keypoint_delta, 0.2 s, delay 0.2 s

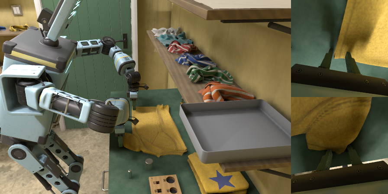R -131 787 984, 0 100 1, 11 1 -99, 44. L -74 787 1342, 0 100 -3, 4 -3 -100, 35. Base. Camera 1600, 0 47 88, 100 0 0

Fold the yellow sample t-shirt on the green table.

R500503501502500482498499514 L501503496498501513499499491 B500500500
